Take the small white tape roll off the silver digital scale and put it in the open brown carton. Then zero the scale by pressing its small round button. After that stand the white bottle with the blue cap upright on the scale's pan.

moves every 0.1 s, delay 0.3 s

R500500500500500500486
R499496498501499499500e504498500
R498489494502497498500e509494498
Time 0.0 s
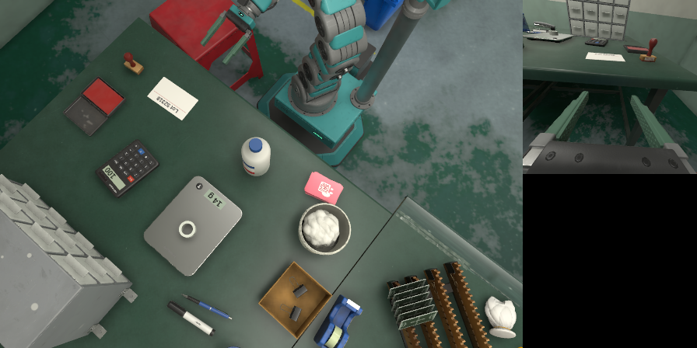C575 R468767417436529429426499567080e538701437

R496480485503494497500e507490488
R495472474504491497500e509487482
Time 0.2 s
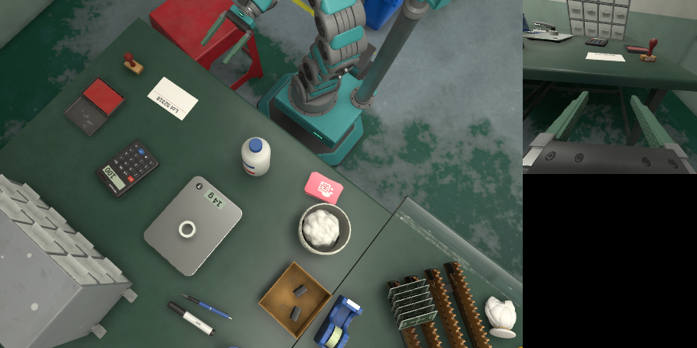C575 R468766417436529429425499566080e539700437

R495471464504491497500e511487480
R494477456503492498500e507491475
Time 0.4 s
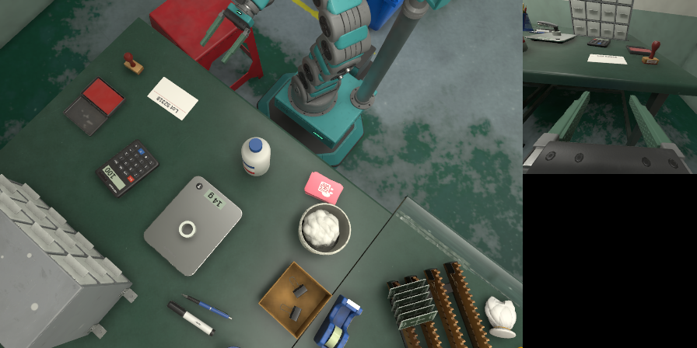C575 R467761412442534426421500561066e540698434

R493483451503493499500e502495471
R493488449502494499500e501497472
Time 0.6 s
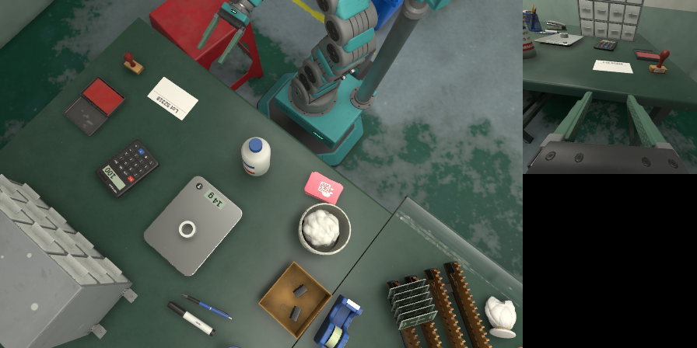C575 R466756406447537424418500557066e542695430

R493491448502494499500e499499470
R493493449502495499500e497501467
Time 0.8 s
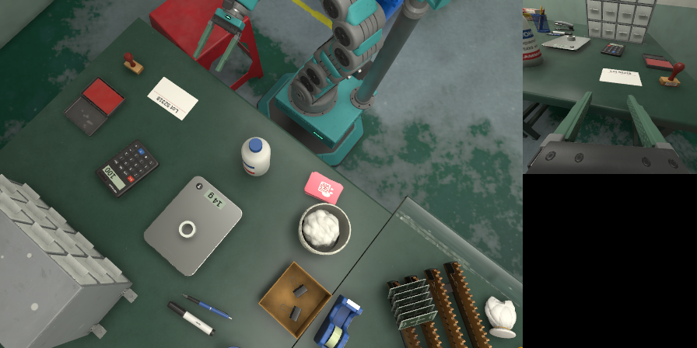C575 R465752395452540422414499552066e542694423

R494494449502495499500e498502467
R494495448502495499500e497503468
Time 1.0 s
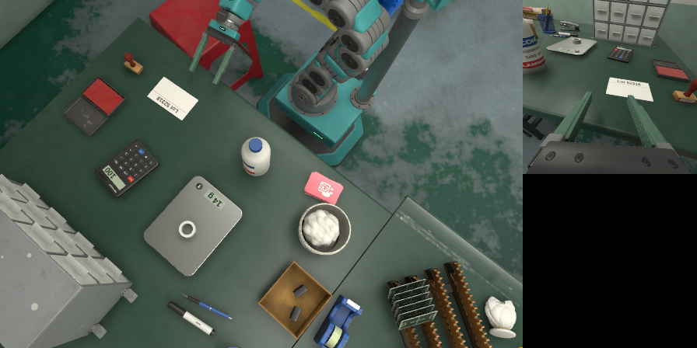C575 R463750384457542420412500547066e542693416

R494496448503496499500e498503471
R495497448503496499500e499502475
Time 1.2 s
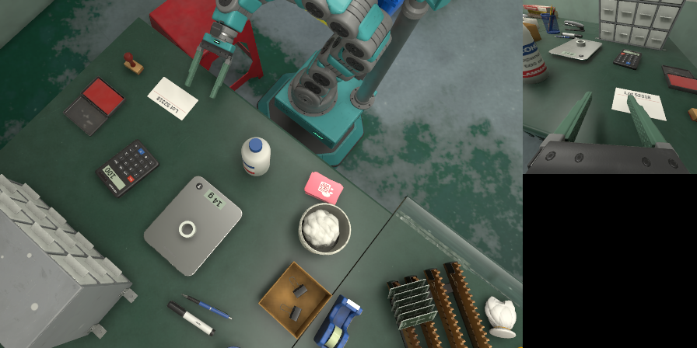C575 R462748372461544419410500544066e541694409

R496497449502496499500e498502477
R497497449502497499500e497503476
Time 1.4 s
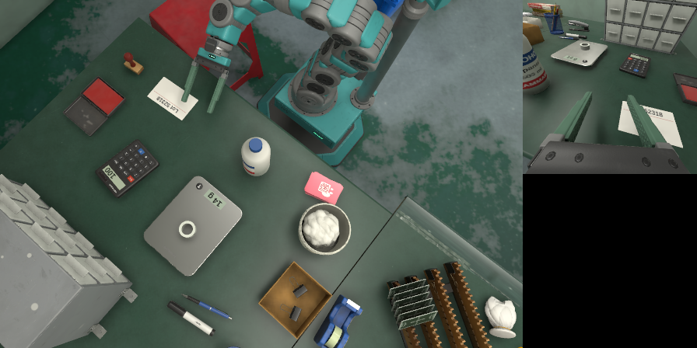C575 R460748360464546419408500540066e540694402

R497497449503497499500e498504475
R497498449503497499500e496504475
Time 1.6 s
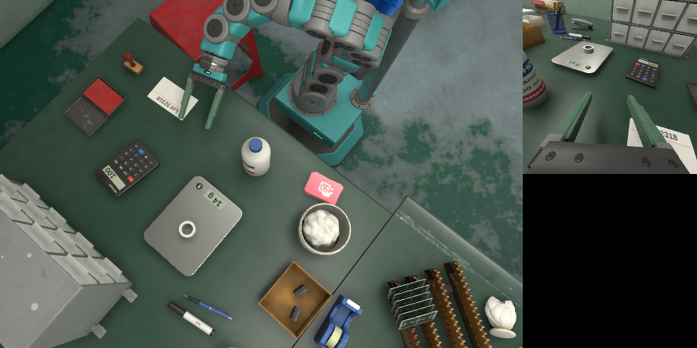C575 R460747349468548419407500537066e539694397

R499498449503497500500e496505474
R500498449502498500500e497505474
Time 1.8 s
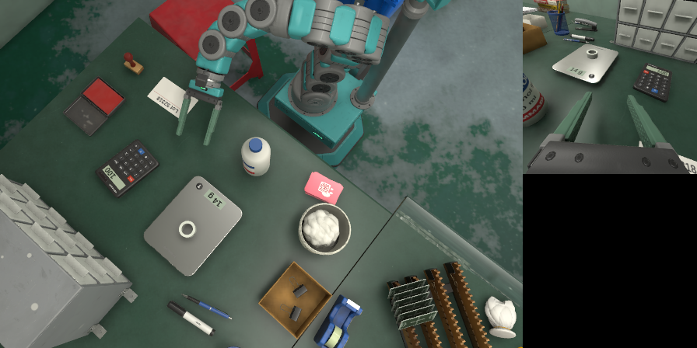C575 R459746334471552419406500534066e538695391

R499498449502498500500e494506474
R499498449502498499500e492506474
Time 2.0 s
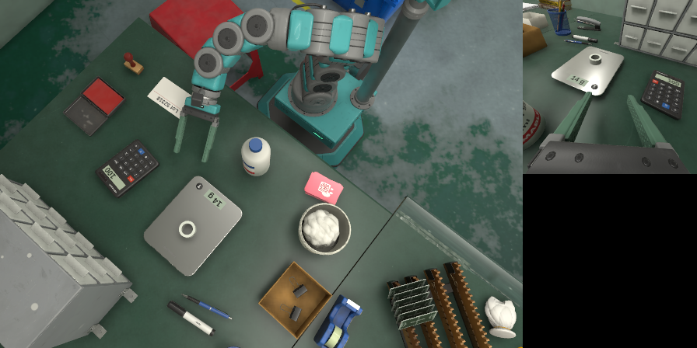C575 R459746325473554420405500532066e537696385

R500498453502498499500e492506475
R500499459501498500500e492506479
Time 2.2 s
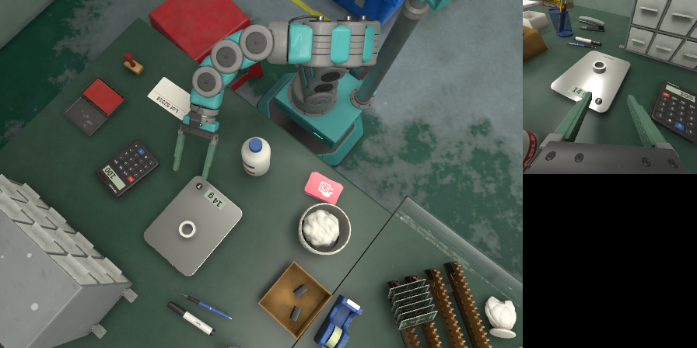C575 R459746310476556421404500530066e535697379

R500499469500499500500
R499498482500500500500
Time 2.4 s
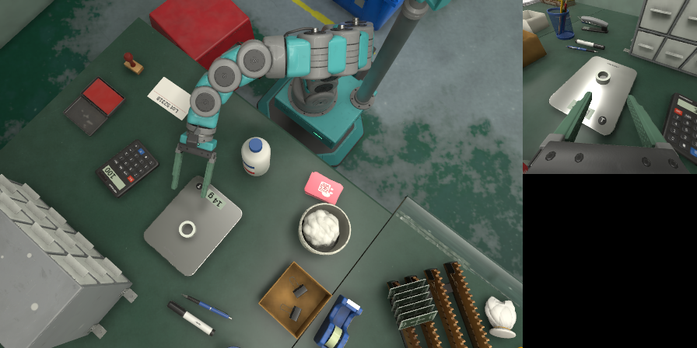C575 R459745302477558422404500528066e533699373

R499498492
hold
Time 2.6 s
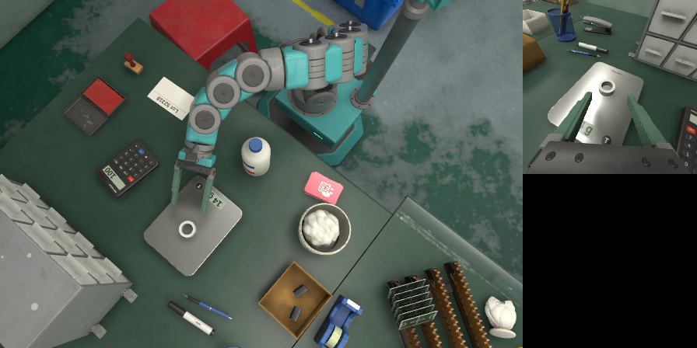C575 R459745294478559422404500527066e531700369

R499500501
hold
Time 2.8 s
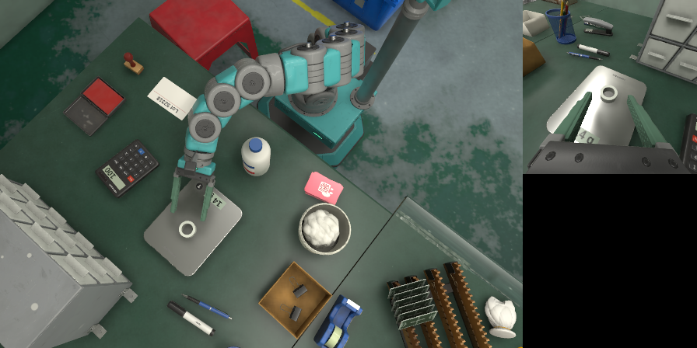C575 R459745292478559423404500527066e531700368

hold
hold
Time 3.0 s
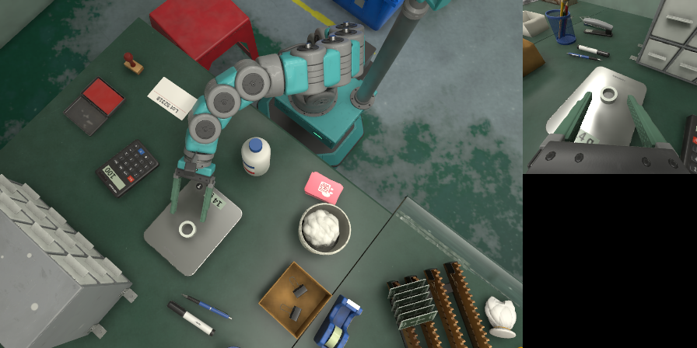C575 R459745292478559422404500527066e531700368

R500499502
R499498503
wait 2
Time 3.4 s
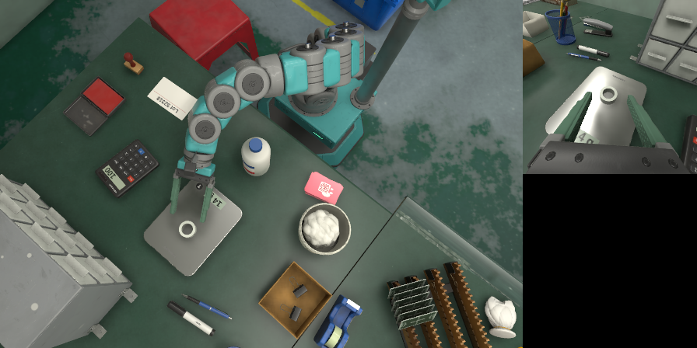C575 R459745292478559422404500527066e531700368

R499500501
R499503498
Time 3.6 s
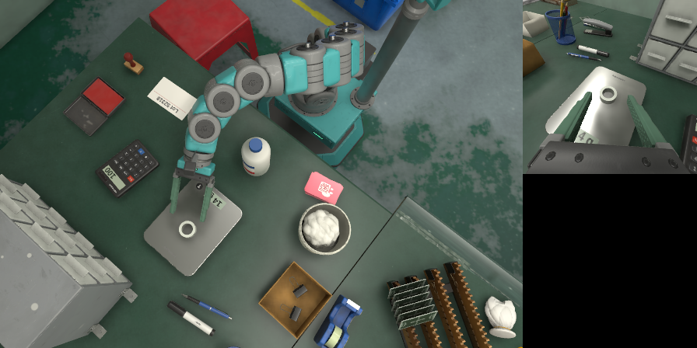C575 R459745292478559422404500527066e531700369

R499506494
R498510490
R496513487
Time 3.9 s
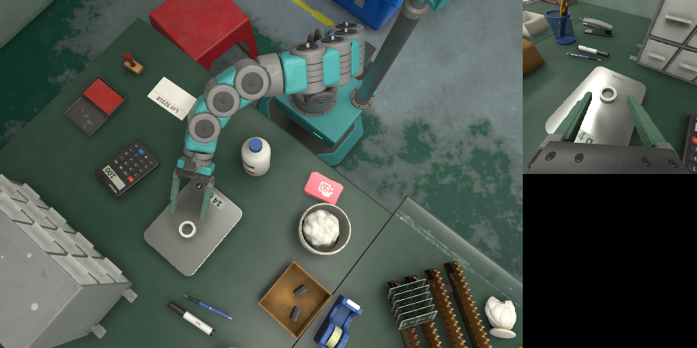C575 R458745292478559422404500527066e530700368

R496514487
R497512488
